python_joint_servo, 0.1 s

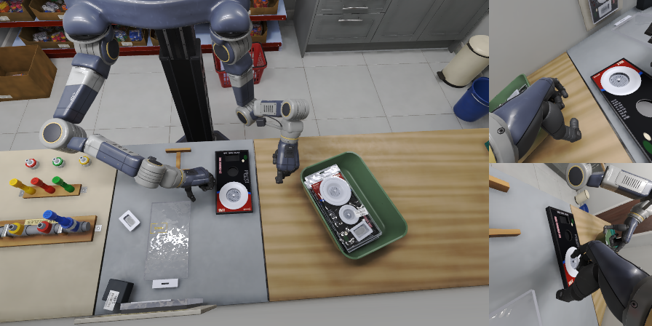R joints 15 71 -86 75 102 -60 -84, 464 94 68, 29 21 -93, -62 79 -1, 54, tips 15 0 124, 15 93 126, 6 44 74, -9 40 66, -21 39 59. L joints 50 20 -10 114 34 -103 -19, 417 349 98, 2 -17 -99, -100 0 -2, 31, tips 16 -15 107, 16 -78 107, 6 -44 74, -9 -40 66, -21 -39 59. Torso joints 597. Base. Camera 809 203 951, -45 4 -89, 5 100 2
right.servo_j([0.258, 1.244, -1.506, 1.314, 1.777, -1.041, -1.471])
right.gripper.move(0.054)
right.move_thumb(0.015, 0.000, 0.124)
right.move_index(0.015, 0.093, 0.126)
right.move_middle(0.006, 0.044, 0.074)
right.move_ring(-0.009, 0.040, 0.066)
right.move_little(-0.021, 0.039, 0.059)
left.servo_j([0.870, 0.345, -0.183, 1.987, 0.593, -1.798, -0.332])
left.gripper.move(0.031)
left.move_thumb(0.016, -0.015, 0.107)
left.move_index(0.016, -0.078, 0.107)
left.move_middle(0.006, -0.044, 0.074)
left.move_ring(-0.009, -0.040, 0.066)
left.move_little(-0.021, -0.039, 0.059)
torso.move(0.597)
base.move(0.000, 0.000, 0.000)

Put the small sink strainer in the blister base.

right.servo_j([0.473, 1.220, -1.577, 1.546, 1.702, -0.978, -1.375])
right.move_index(0.015, 0.094, 0.126)
right.move_ring(-0.010, 0.040, 0.066)
left.servo_j([0.870, 0.344, -0.183, 1.987, 0.592, -1.797, -0.333])
left.move_ring(-0.010, -0.040, 0.066)
